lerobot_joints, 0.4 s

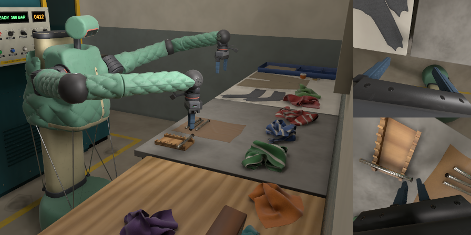R joints 101 32 -97 94 -81 88 21, 819 -72 873, 0 -1 -100, -65 76 0, 24. L joints 142 79 -127 100 101 -102 19, 652 646 996, 0 0 -100, 0 -100 0, 110. Torso joints 457. Base. Camera 1478 -1346 1393, -47 82 -32, 86 51 2
{"right_j1.pos": 101.1, "right_j2.pos": 31.8, "right_j3.pos": -96.7, "right_j4.pos": 94.1, "right_j5.pos": -81.1, "right_j6.pos": 88.5, "right_j7.pos": 21.2, "right_grip.pos": 22, "left_j1.pos": 141.8, "left_j2.pos": 78.8, "left_j3.pos": -127.1, "left_j4.pos": 99.9, "left_j5.pos": 101.1, "left_j6.pos": -102.0, "left_j7.pos": 19.1, "left_grip.pos": 100, "t1.pos": 457.1, "forward.pos": 0.0, "left.pos": 0.0, "turn_left.pos": 0.0}

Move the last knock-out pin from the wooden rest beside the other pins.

{"right_j1.pos": 100.2, "right_j2.pos": 33.7, "right_j3.pos": -95.7, "right_j4.pos": 94.1, "right_j5.pos": -81.7, "right_j6.pos": 89.2, "right_j7.pos": 3.0, "right_grip.pos": 22, "left_j1.pos": 141.8, "left_j2.pos": 78.8, "left_j3.pos": -127.1, "left_j4.pos": 99.8, "left_j5.pos": 101.1, "left_j6.pos": -102.0, "left_j7.pos": 19.1, "left_grip.pos": 100, "t1.pos": 457.1, "forward.pos": 0.0, "left.pos": 0.0, "turn_left.pos": 0.0}
